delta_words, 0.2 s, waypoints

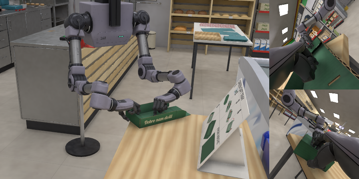R 6 658 1366, 44 86 24, 75 -50 42, 42, tips 15 18 125, 23 76 126, 5 75 125, -11 40 66, -27 37 60. L 134 680 1425, -29 87 -40, 81 44 39, 0, tips 21 -44 80, 21 -50 125, 5 -43 74, -11 -40 66, -27 -38 60. Base. Camera 693, 1 35 94, 100 -3 0

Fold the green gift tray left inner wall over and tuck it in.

R down 2 away 2 tipleft 1 close 2t500502500i500499500m500499500r500500500l500500500 L left 1 down 7 away 3 tipaway 0t499500500i500498500m500500500r500500500l500500500 B500500500
